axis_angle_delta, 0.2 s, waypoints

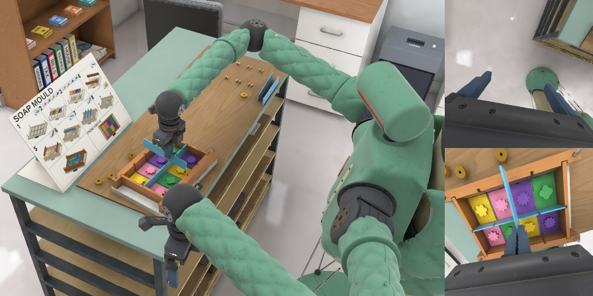R 705 45 118, 4 -1 -100, -27 -96 0, 2. L 466 510 263, 0 0 -100, 0 -100 0, 110. Base. Camera 202 1159 1289, 20 -70 -68, -95 -32 5

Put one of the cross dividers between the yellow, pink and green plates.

right position: -0.6 0.4 -1.0; rotation: -0.04 0.01 1.00 2.3; gripper: 0.0
left position: 0.0 0.0 0.0; rotation: 0.76 -0.65 -0.01 0.1
base: 0.0 0.0 0.0
